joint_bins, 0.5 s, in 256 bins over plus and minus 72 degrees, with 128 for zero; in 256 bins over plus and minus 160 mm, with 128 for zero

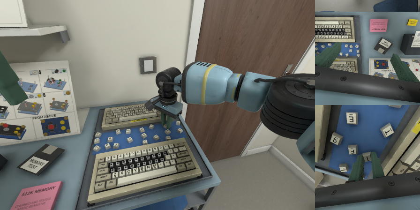R joints 127 7 -107 62 -73 82 -88, 599 -39 23, -1 0 -100, 64 77 0, 17. L joints 163 53 -90 108 131 -115 65, 352 262 314, 0 0 -100, 0 100 0, 110. Torso joints 413. Camera 198 0 402, 82 0 -57, 0 -100 0

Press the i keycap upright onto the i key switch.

134 129 129 135 131 131 155 21 128 128 128 128 128 128 128 255 128
